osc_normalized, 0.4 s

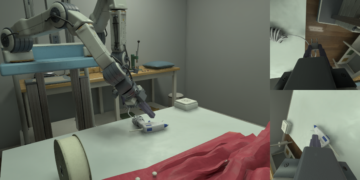R 738 234 951, 0 64 -77, 35 -72 -60, 0. L 518 238 944, -20 21 -96, -96 -24 14, 25. Camera 1362 -214 1242, -83 50 -23, 52 85 -4

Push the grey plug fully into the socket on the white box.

[-0.003, 0.002, -0.008, 0.000, 0.000, 0.000, 1.00, -0.003, 0.023, 0.005, 0.012, 0.010, -0.007, 0.99]
